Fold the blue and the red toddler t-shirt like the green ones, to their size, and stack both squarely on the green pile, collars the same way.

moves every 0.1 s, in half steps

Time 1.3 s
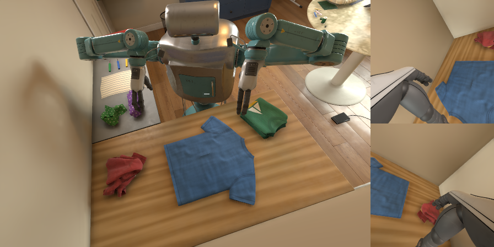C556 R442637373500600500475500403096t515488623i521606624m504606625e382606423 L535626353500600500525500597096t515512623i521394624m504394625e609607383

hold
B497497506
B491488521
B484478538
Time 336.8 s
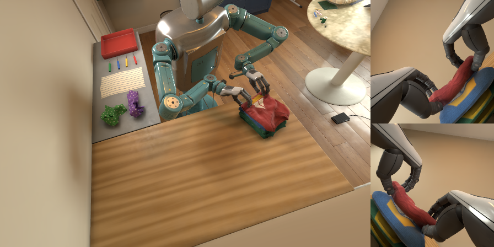C556 R555682390557563447551423462024t515528624i521567625m504566625e465655373 L578682407535563431477578559024t515472624i522434626m504433626e616665497

Rt500499500i500500501 Lt500501500i499500500m501500500
R500498502t501501500 Lt500499500m500502500
hold
Lt500499500i500501500
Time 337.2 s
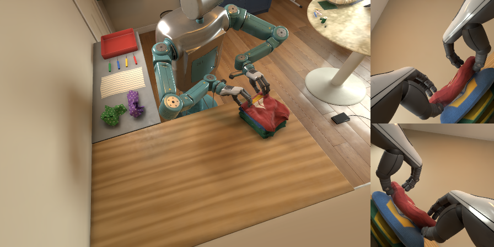C556 R555681390557563447551423462028t515525624i521568626m504569625e465654373 L578681406535563431477578559027t515475624i521432625m504432625e616664497

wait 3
R494500507 L494500507502500500500
R488498514502500500500 L488498516
R483498518 L483498520503500503500
R482496522503500503500 L482496524503500503500
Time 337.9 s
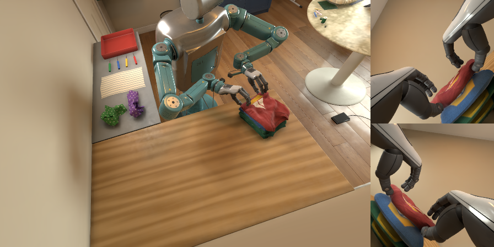C556 R553681392557564448551423462028t515525624i521568626m504569625e465655373 L576681409535564432477577560027t515474624i521432625m504432625e616665497

R482496522507500506500 L482494522507500506500
R485492521512500509500e506490499 L485492521510500509500
R487488518514500512500e505482497 L486488515514500510500
R491482512516500512500e503478497 L491484512516500512500
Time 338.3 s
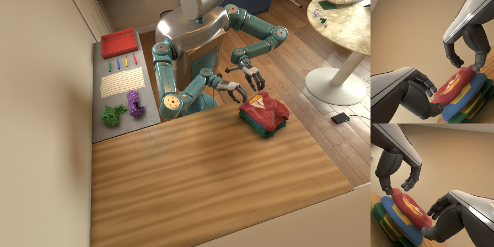C556 R550680397553571453555429456028t515525624i521568626m504569625e465654373 L572680414531570436473571565027t515474624i521432625m504432625e616664496

R495480505516500512500 L497480505516500512500
R500478500514500512500 L500478500516500512500
R503474497514500512500 L501474496514500512500e505468489
R503470497514500512500 L501470496514500512500
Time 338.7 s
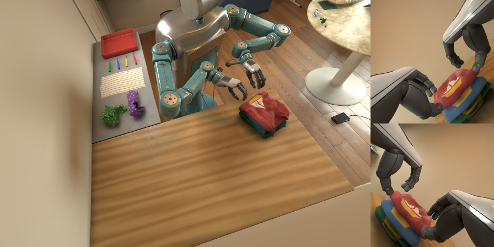C556 R549675398547580461561439449028t515525624i521568626m504569625e465648372 L572675415525580445467561572027t515474624i521432625m504432625e617659494

R501466496514500512500 L503466497514500512500
R503464497514500512500 L503464497514500510500
R503460497514500510500 L503460497514500510500
R503460497514500510500 L503458497514500512500
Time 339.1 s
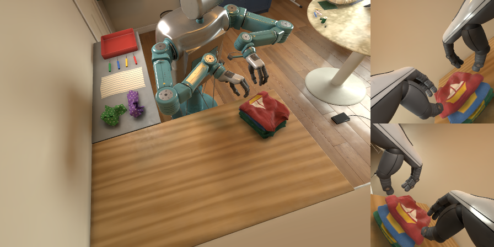C556 R550668397540587470565450443028t515525624i521568626m504569625e464642371 L572668414518587453463550578027t515474624i521432625m504432625e617653492

R503466497510500509500e498466500 L503464497510500509500
R503474497507500506500 L503474497507500506500
R502486499503500503500 L502486499503500503500
hold
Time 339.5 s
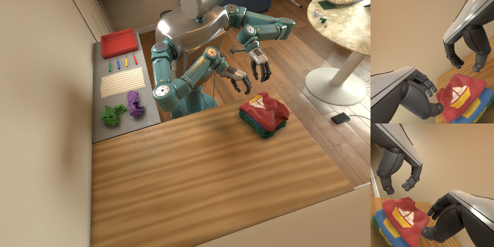C556 R550662397536590475567456440028t515525624i521568626m504569625e464637371 L572662414514590458461544581027t515474624i521432625m504432625e617648490

hold
hold
R507508489500498502500 L509510490502502499500
R516516477497498503500 L519518480503502497500e504500509
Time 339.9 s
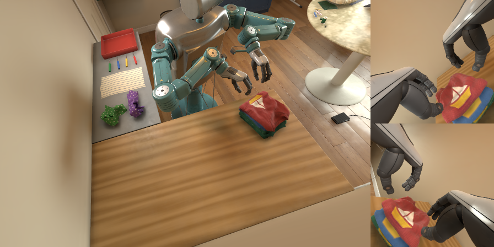C556 R551663395535590475568457441028t515525624i521568626m504569625e464637371 L574663412514590459461543582027t515474624i521432625m504432625e617649491

R519520472497496503500 L525520475503504497500
R519520472497496503500 L524518477501504496500
R517520471497496503500 L522520477503504497500
R516518475498496501500 L522520479503504497500
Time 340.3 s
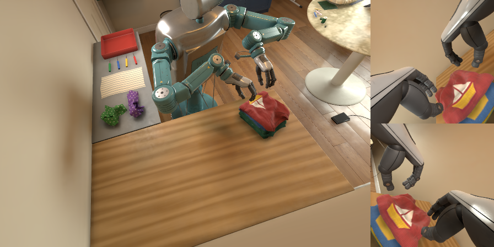C556 R555668389533591474571458444028t515525624i521568626m504569625e462639371 L579668407516591461465542584027t515474624i521432625m504432625e618650493

R510512484 L514510485
hold
hold
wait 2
Rt515505500i501512501m500504502
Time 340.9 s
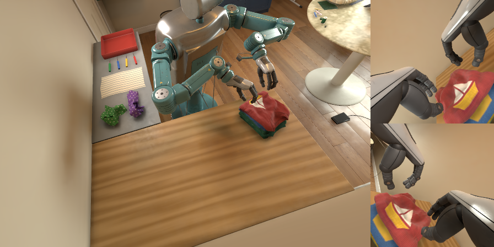C556 R556669388534591474571458444028t515525624i521568626m504569625e462640371 L580668406516591461466542584027t515474624i521432625m504432625e618650493

Rt539525492i503539496m500526505
Rt549544477i504556486m500557497
Rt535557461i504555475m500569482
Rt502558455m500556472
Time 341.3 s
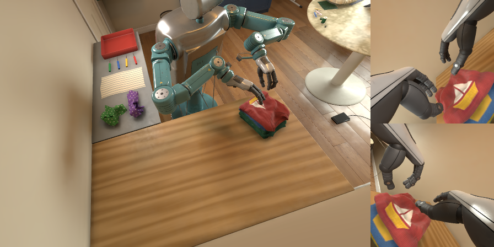C556 R556669388534591474571457444043t568566604i525624614m504624624e462640371 L580668406516591461466542584027t515474624i521432625m504432625e618650493

Rt487538470i501516487
Rt488517487i501508492
Rt494505497i501505494
Rt497503498
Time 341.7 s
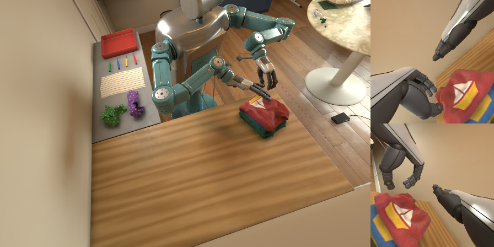C556 R556669388534591474571457444030t558602574i526641599m504653603e462640371 L580668406516591461466542584027t515474624i521432625m504432625e618650493

Rt498501500 Lt515495501i501489501m500495502
Lt539475492i503464498m500476504
Lt549456477i504444486m500442497
Lt534443461i505441473m500431482
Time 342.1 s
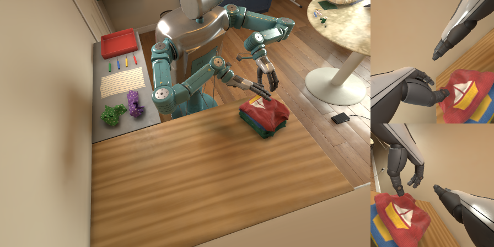C556 R556669388534591474571457444029t556604574i527643597m504653602e462640371 L580668406516591461466542584038t554453618i523397623m504404630e618650493

Lt502442456i503466479m501443472
Lt487462470i501485488
Lt487483488i501493493m500490491
Lt492496499i501494494m500497497
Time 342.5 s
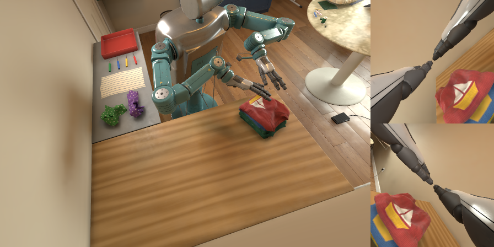C556 R556669388534591474571457444029t556604574i527643597m504653602e462640371 L580668406516591461466542584028t558397575i526360601m504348603e618650493

L500502500
R503510495500500502500 L503512497t498499500m500499499
R508522492 L506522491
R512532486 L512534484
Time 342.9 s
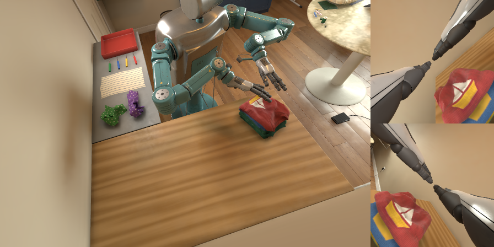C556 R556671387533591474572458444030t556604574i527643597m504653602e462642371 L580671405516591461466542584030t556396575i527356597m504346602e618652494

R514540483e500516500 L515540481t501500499
R515544479 L515544481
R515544479 L515544481t500500499
R515544481 L515544481e498516501
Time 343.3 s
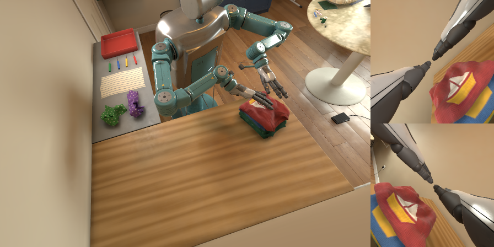C556 R559680383533591474572458444030t556604574i527643597m504653602e462646371 L583680401516591461466542584029t556396574i527356597m504346602e617657494

R515542481 L513542481e498514501
R512534484 L512534484t500500501
R507522489 L507524489
R503512495 L503512495
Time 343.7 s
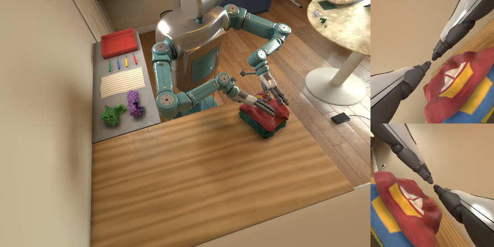C556 R562687380533591474572458445030t556604574i527643597m504653602e463650372 L586687398516591461466542584030t556396574i527356597m504346602e617659494

hold
Lt501500500
hold
Lt501500500
R500504500 L500506500t499500500
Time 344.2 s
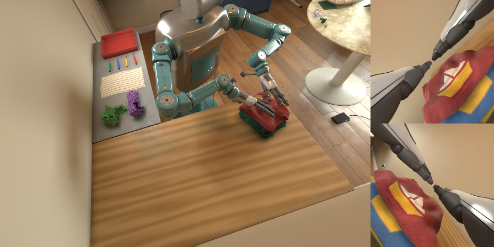C556 R562687379533591474572458445030t556604574i527643597m504653602e463650372 L586687398516591461466542584030t557397575i527356597m504346602e617660494

R500510500 L500512500
R500518500 L500518500t499500500
R500522500498500500500 L500520500499500498500
R500524500499500498500 L500522500
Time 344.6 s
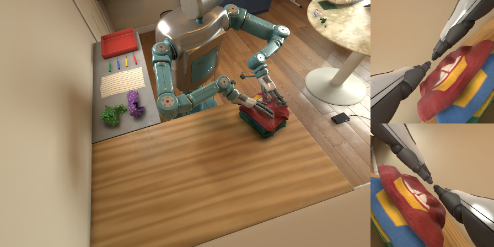C556 R562691379533590473572457445030t556604574i527643597m504653602e463652372 L586691398517590460466543584030t555396575i527356597m504346602e616662495

R500524500 L500522500498502500500
R500524500e500508502 L500522500
R500522498498500500500e500506502 L502522500498500500500
R500522500e500510502 L502524499
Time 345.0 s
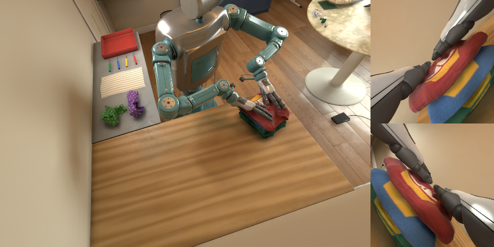C556 R562696379534590473571456445030t556604574i527643597m504653602e462655373 L586696398517590459466544583030t555396575i527356597m504346602e615664496

R500524500499500498500 L500524498
R500524500 L500524500498500500500
R500520500 L500522500
R500516500 L500516500
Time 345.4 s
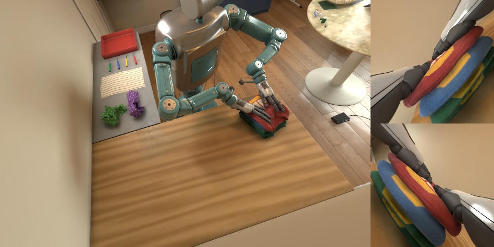C556 R562701379535589472571455445030t556604574i527643597m504653602e462658374 L586701397517589458467545583030t555396575i527356597m504346602e615667497

R502512499 L500512500
hold
R500504500
Lt500499500
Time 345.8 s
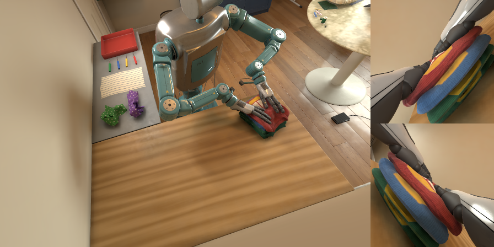C556 R562702379535589472571455445030t556604574i527643596m504653602e462659374 L586702397517589458466545583030t555396575i527356597m504346602e614668497

hold
hold
R500500500 Lt497499500
Lt495498500
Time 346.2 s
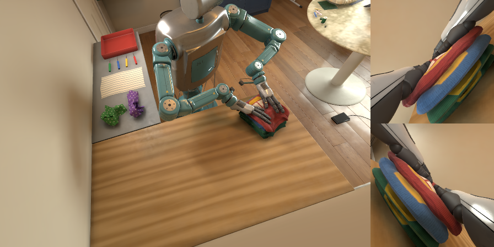C556 R562702379535589472571455445030t556604574i527643596m504653602e462659374 L586702397517589458467545583029t555396574i527356597m504346602e614668497

Lt496498500
Lt501500500
Lt499500500
Rt499500500 Lt500501500
L500502500t503501500
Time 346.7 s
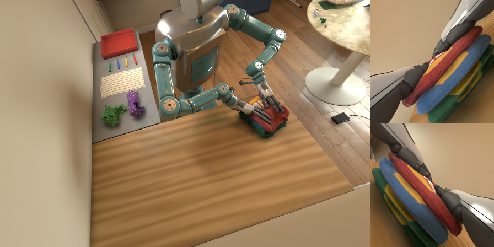C556 R562702379535589472571455445029t555604574i527643596m504653602e462659374 L586702397517589458467545583029t553395574i527356597m504346602e614668497

hold
hold
R500496500t501500500 L500496500t501501500
R500490500 L500490500e503490497
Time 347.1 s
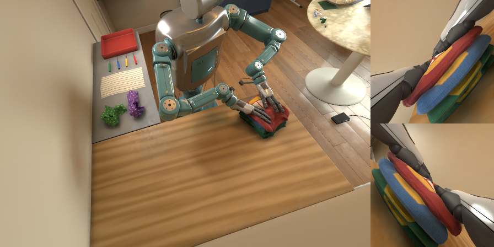C556 R562701379535590472571455445030t555604574i527643596m504653602e462659374 L586701397517589458466545583030t556396574i527356597m504346602e614668497

R500484500 L500482498e505486495
R500480500t499500500 L500480500e505488497
R500478500t500500501 L500478500t499499500e505488497
R500476500 L500476500
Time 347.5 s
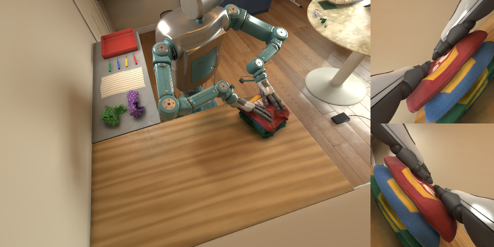C556 R562697379535589472571455445030t555604575i527643596m504653602e462657373 L586697397517589458466545583030t557397574i527356597m504346602e615666496

R500478500 L500478500
R500478500 L500478500
R500482500t500500499 L502484500
R500488498e500488498 L500488500t501500500
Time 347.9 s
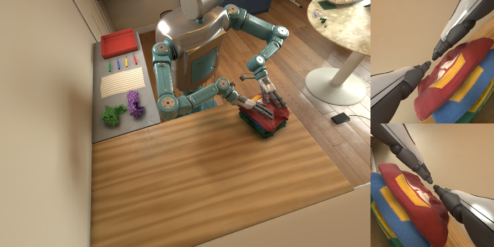C556 R562693379535590472571455445030t555604575i527643596m504653602e462655373 L586693397517589458467545583029t556396574i527356597m504346602e616664496

R500494498e500490498
Lt499500500
Lt497499500
hold
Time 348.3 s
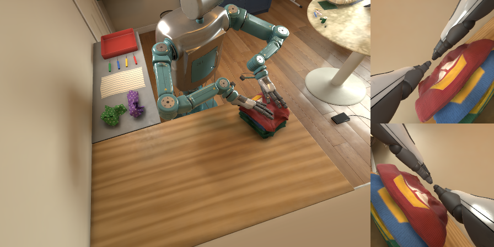C556 R562692379535590472571455445030t556604574i527643596m504653602e462653372 L586693397517589458467545583030t556396574i527356597m504346602e616663496

Lt499500500
hold
R498498500 L501498502
R492488500 L504488509
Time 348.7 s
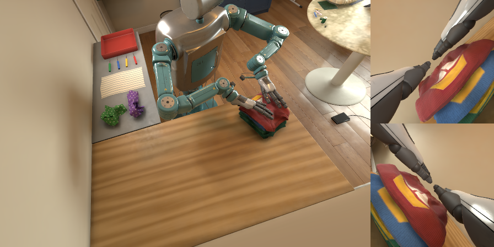C556 R562692379535590472571455445030t556604574i527643596m504653602e462653372 L586692398517589458467545583029t555396574i527356597m504346602e616663496

R484476500500502500500 L506474516500498500500
R473462500 L506462524500496500500
R467454498501504502500 L509454531502496500500
R466450498e473464493 L510450533504496501500e516464520
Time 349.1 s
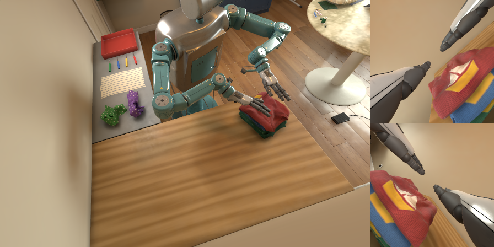C556 R556684379534590472570456443030t556604574i527643596m504653602e458650371 L588684403517590459465544582029t555396574i527356597m504346602e618660499

R466450498501504502500 L512450534e516462520
R464450495 L510450533502496500500e514466520
R468454496501504502500 L511454531502496500500
R474462498 L508462525502498500500
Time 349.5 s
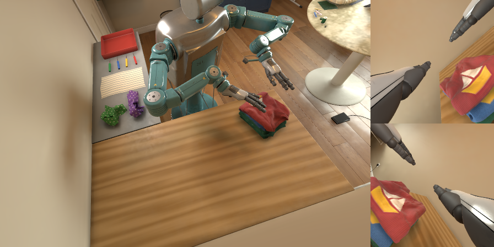C556 R549673378532590472569457441030t556604574i527643596m504653602e452643371 L591674410518590461462543582029t555396574i527356597m504346602e621652503

R484476500 L506476518502498500500
R492488500 L502488507
hold
hold
R502502500 L500502498
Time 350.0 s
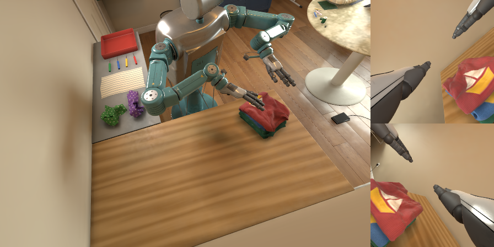C556 R547671378532591472569458441030t556604574i527643596m504653602e450641371 L591671412518590462462543582029t555396574i527356597m504346602e622650505

R511510497500502500500 L500510490
R520520495 L501520480500498500500
R531532491498502500500 L500532467498496500500
R540540489497504497500 L500540459496496499500
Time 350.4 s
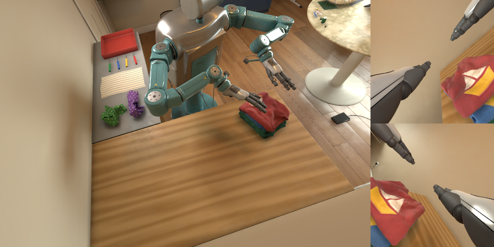C556 R551675377532590471568457441030t556604574i527643596m504653602e454643371 L591675408519590461461543581029t555396574i527356597m504346602e621653501

R544542488e540522504 L501544455
R544542490499504498500e540522506 L501544455497498497500
R544542490497504495500e537526507 L501542455497496497500
R542544490 L498540456496496499500
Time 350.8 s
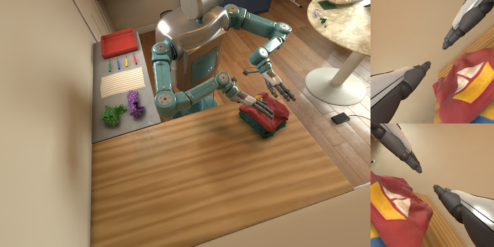C556 R561684375533589469565455439030t556604574i527643596m504653602e462649372 L591684398521589460459545579029t555396574i527356597m504346602e617659495

R535534492499502498500 L500534465496498499500
R524522496 L500524475
R511512499
R502504499 L499504498
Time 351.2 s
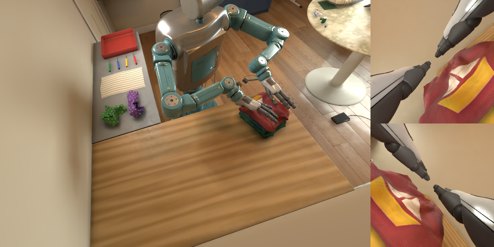C556 R566689373533589468564454439030t556604574i527643596m504653602e467652373 L591689392522588459459547578029t555396574i527356597m504346602e614662491

hold
L500500500500498500500
hold
hold
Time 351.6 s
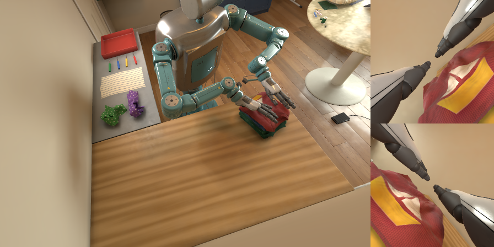C556 R566689373533589468564454439030t556604574i527643596m504653602e467652373 L591689392522588459458547578029t555396574i527356597m504346602e614663491

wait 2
R500504500 L500506500
R500510498 L500510500
R500518500 L500518500e500502502
R500522500 L500520500
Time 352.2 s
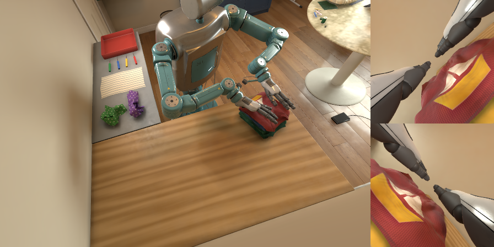C556 R566691373533589468564454439030t556604574i527643596m504653602e467653373 L591691392522588459458547578029t555396574i527356597m504346602e614663491

R500524500 L502522500
R500522500 L500524500
R500522500 L500524500
R500522500 L500522500
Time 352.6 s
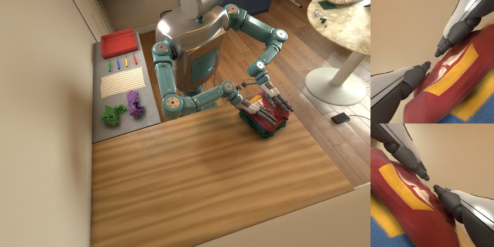C556 R566696373533589468564454439030t556604574i527643596m504653602e467656374 L591696392522588459458547578029t555396574i527356597m504346602e613665492

R500524500e503508503 L500522500
R502524500e503506503 L500524500
R500522500e503510503 L500524500
R500522502e501512502 L500520500
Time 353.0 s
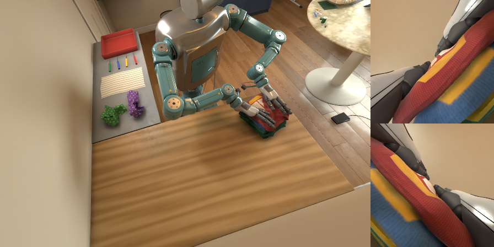C556 R566701373533589468564454439030t556604574i527643596m504653602e467658374 L591701392522588459458547578029t555396574i527356597m504346602e612668492

R500518500 L500518500
R500512500 L500512500
R500508500 L498508500
Rt500500501
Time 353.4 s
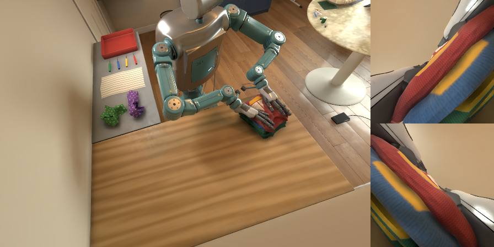C556 R566703373533589468564454439030t556604574i527643596m504653602e467660375 L591703392522588459458547578029t555396574i527356597m504346602e612669492

Lt501500501
hold
hold
Rt499500500
hold
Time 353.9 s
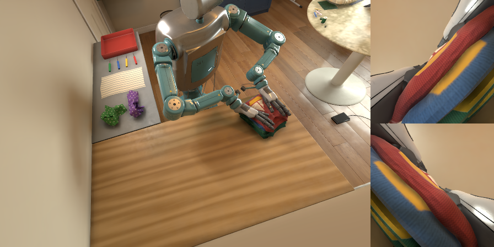C556 R566703373533589468564454439029t556604574i527643596m504653602e467660375 L591704392522588459458547578030t556396574i527356597m504346602e612669492

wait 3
Lt499500500
hold
hold
R498498500 L502500500
R498492500t501500501 L502494500t501500500
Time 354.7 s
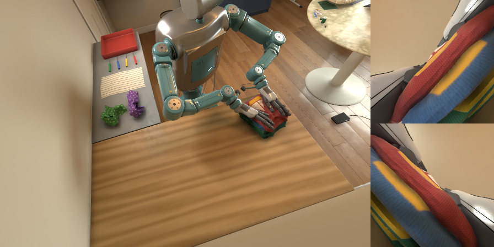C556 R566703373533589468564454439029t555604574i527643596m504653602e467660375 L591704392522588459458547578029t555396574i527356597m504346602e612669492

R500486498 L500484500
R500478498 L500478500
R500474500t498501500 L500474500e507482498
R500472500t495502500 L500472500
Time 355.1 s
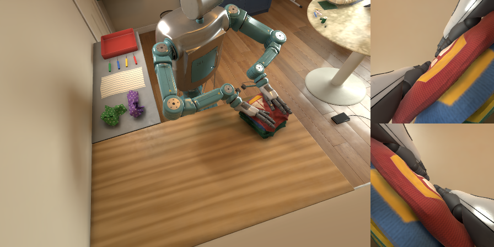C556 R566699373533589468564454439030t556603575i527643596m504653602e467658374 L591700392522589459458547578030t556396574i527356597m504346602e613667492

R500472500 L500470500
R500472500t498501500 L500472498
R500476500t501500500 L500476498
R500482500 L500484500
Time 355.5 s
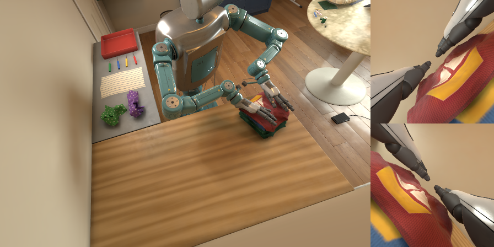C556 R566694373533589468564454439029t553605575i527643596m504653602e467655374 L591694392522588459458547578029t556396574i527356597m504346602e614664491

R500490500t504498500 L500490500
Rt502499500
hold
hold
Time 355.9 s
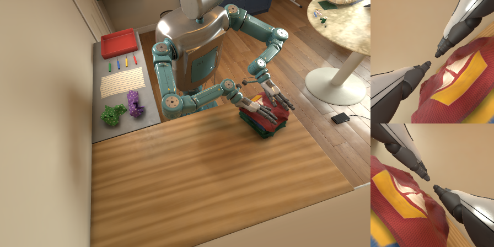C556 R566692373533589468564454439030t556604575i527643596m504653602e467655373 L591692392522588459458547578029t556396574i527356597m504346602e614664491

R490486498502502500500e495484497 L506486510502500500500
R479470495503502503500e483472492 L511470521503498503500
R467454492505502505500e474464489 L517454533507498504500
R459446490506504508500e466460489 L520446538509496504500
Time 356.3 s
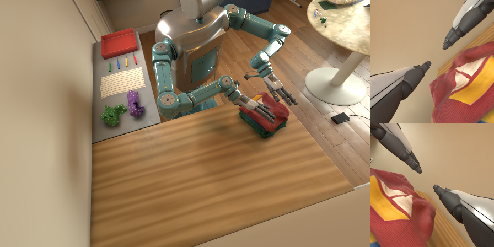C556 R561685372530590470564457437030t556604575i527643596m504653602e464650372 L594685397521590462457543579029t556396574i527356597m504346602e616660494

R454440487508504508500 L523438541509496506500
R453438489508504508500 L522438543509496506500
R454438487508504508500 L522440543511496507500e519454525
R456438487508504508500 L523440541511496507500e517452525
